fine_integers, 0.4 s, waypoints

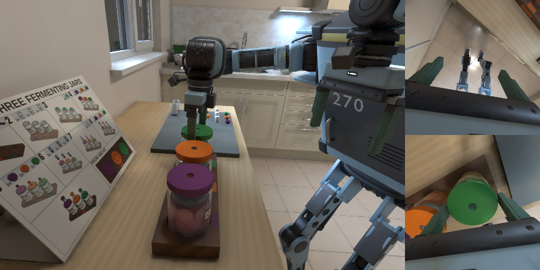R 506 -191 142, 1 0 -100, -61 -79 0, 96. L 336 107 244, 0 0 -100, 0 -100 0, 110. Base. Camera 725 355 396, -36 -84 -41, -93 37 5
50632,-19146,14203,29729,-10109,144,9586,33642,10659,24400,31389,-48,45,11000,0,0,0

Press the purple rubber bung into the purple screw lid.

50600,-19152,14927,29763,-10182,94,10326,33610,10666,24423,31387,-47,54,11000,-1,-1,-1
